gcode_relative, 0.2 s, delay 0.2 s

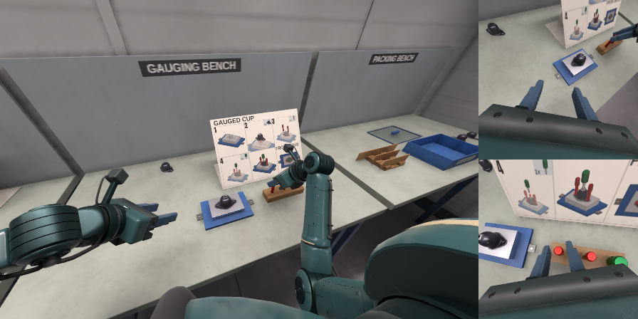R 487 -298 939, 58 23 -78, 36 -93 0, 30. L 415 80 1016, 52 -50 -70, -70 -72 -1, 56. Base. Camera 112 -28 1374, 76 -26 -60, -32 -95 0

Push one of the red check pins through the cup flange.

T1 G91 G1 X0.3 Y-0.2 Z-0.7
